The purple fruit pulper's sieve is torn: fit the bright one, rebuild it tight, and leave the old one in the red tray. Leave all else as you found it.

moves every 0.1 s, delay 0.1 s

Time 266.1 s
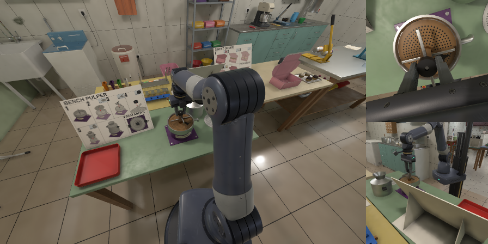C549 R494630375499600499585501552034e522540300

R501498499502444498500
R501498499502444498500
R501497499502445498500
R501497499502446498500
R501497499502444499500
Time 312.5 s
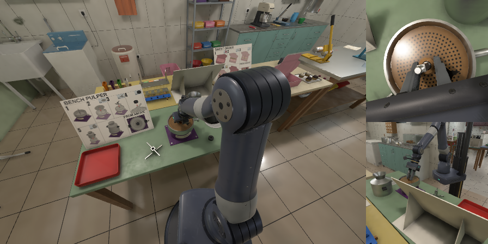C549 R494644376486590541594500534027e526535291

R501470499
R501469499
R501468499
R501470499
R500469499
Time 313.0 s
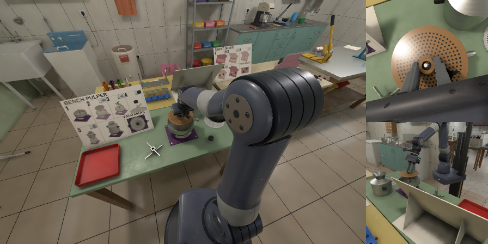C549 R494627376486590541594500534027e529531282

R497471498500498500500
R488477493500496500500
R477484487500494500500
R465493481500492500500
R457501478500491501500
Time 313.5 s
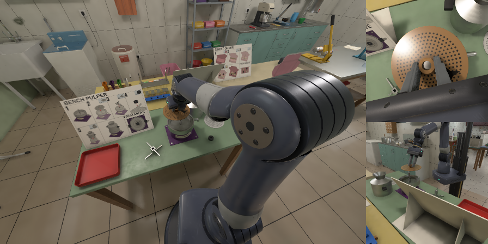C549 R484617371482590539591499542027e529530277

R454507477500491501500
R453510476500490500500
R454513476500490500500
R456514476500491501500
R455515476500490501500
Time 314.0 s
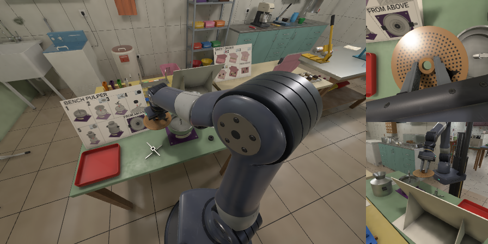C549 R459623358476590536582499558027e522531278

R455516476500490501500
R456516477500490501500
R456516477500490500500
R456517477500490500500
R456518477499490501500
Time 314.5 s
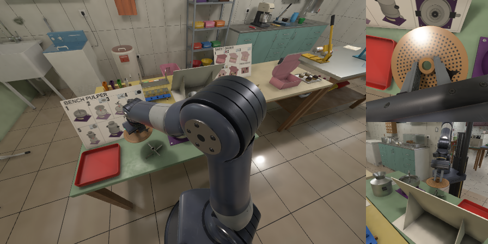C549 R434633345470590530569499572027e509536281

R457518477499491501500
R457518477500491501500
R457518477500490501500
R457519477500490501500
R457519478500490500500
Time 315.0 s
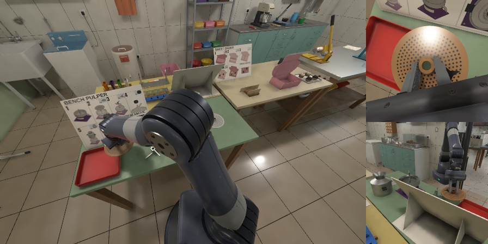C548 R410644333464590524556500583027e493543283

R456519477500490500500
R458519478500491501500
R459519478500491501500
R465516482500492501500
R474512486500494501500
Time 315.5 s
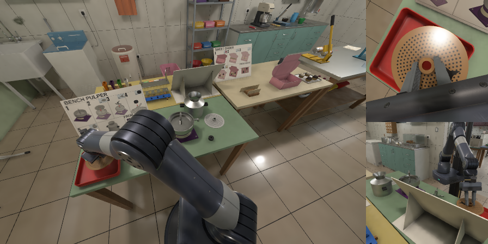C548 R387655321461590517540500591027e477556283

R486505492500496501500
hold
R501499500500500500500
hold
R501499500
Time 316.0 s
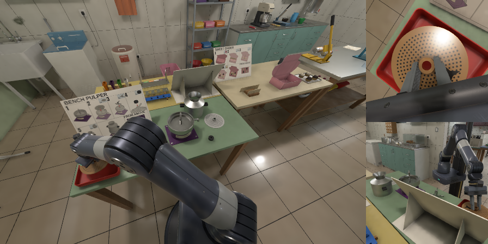C548 R383657319460590516537500593027e475558283

hold
hold
hold
R501498501
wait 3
R506507494
R509517490
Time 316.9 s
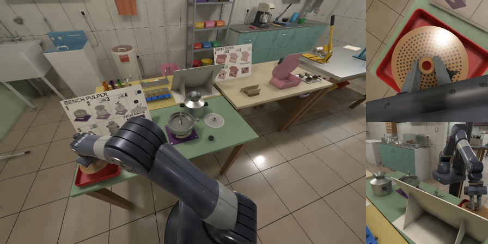C548 R384657319460590516537500593027e475558283

R507524493
R503525498
R501520499
R501512499
R501505500
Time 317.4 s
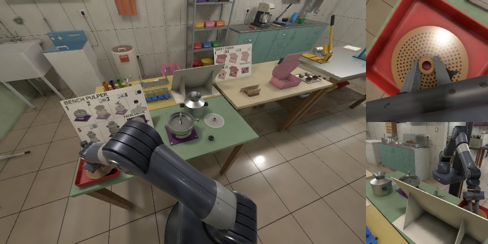C548 R386669317460590516537500593027e472562283

hold
hold
hold
R501499500500500500519
hold
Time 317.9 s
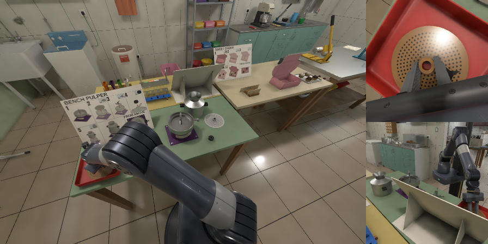C548 R386670317460590516537500593033e471562284

R501499500
hold
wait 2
R501487500
R503474501
R511470505500503500500
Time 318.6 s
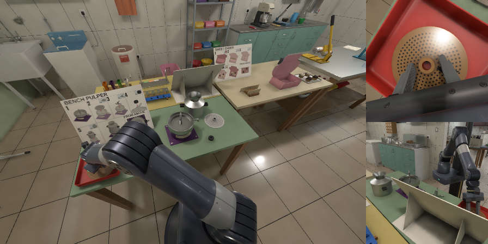C548 R386666317460590516537500593046e474559283

R522474510500506500500
R532473516500508500500
R541472520500509500500
R544474521500509500500
R545476521500509500500
